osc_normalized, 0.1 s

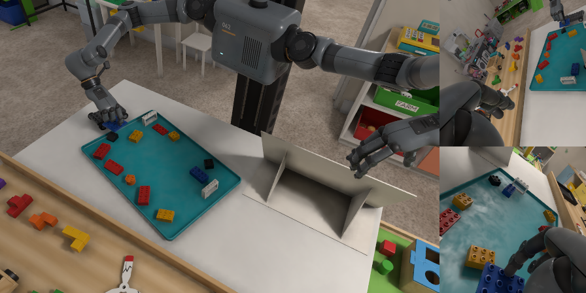R 539 -251 846, -1 1 -100, 13 99 1, 20, tips 15 22 123, 26 72 125, 6 45 63, -14 43 56. L 461 559 1161, 0 0 -100, -62 78 0, 96, tips 17 13 122, 29 -106 123, 6 -107 125, -18 -107 121. Base. Camera 1008 502 1607, -59 -36 -72, -59 80 8

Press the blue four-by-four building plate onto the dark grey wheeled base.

[-0.015, -0.140, -0.002, -0.005, 0.002, -0.054, 0.90, 0.000, 0.000, 0.000, 0.000, 0.000, 0.000, 0.000, 0.000, 0.000, 0.000, 0.000, 0.000, 0.000, 0.000, 0.000, 0.000, 0.000, 0.000, -1.00, 0.000, 0.000, 0.000, 0.000, 0.000, 0.000, 0.000, 0.000, 0.000, 0.000, 0.000, 0.000, 0.000, 0.000, 0.000]
